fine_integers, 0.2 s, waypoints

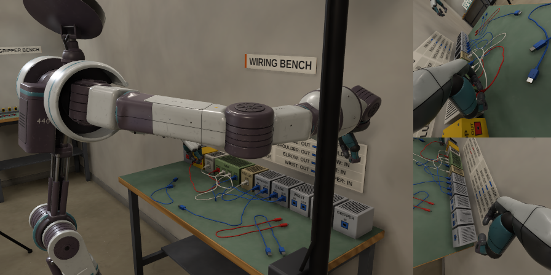R 762 -584 305, 15 -13 -98, 63 77 0, 14, tips 24 34 133, 26 83 136, 9 55 93. L 726 284 71, 29 0 -96, -6 100 -2, 0, tips 24 -44 133, 27 -71 135, 9 -56 78. Base. Camera -370 -1276 739, 58 77 -27, 80 -60 -2
76225,-58373,30541,9907,27804,-1012,1449,2390,3379,13334,2567,8278,13556,872,5458,9259,72607,28411,7128,-828,28460,-124,0,2447,-4383,13332,2706,-7087,13537,880,-5589,7819,0,0,0

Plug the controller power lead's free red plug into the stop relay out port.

76252,-58395,30479,9910,27809,-1010,1406,2390,3305,13335,2498,8210,13548,873,5460,9269,72731,28813,7058,-846,28447,-94,0,2499,-4819,13123,2806,-6497,13156,882,-5577,7838,10,0,1
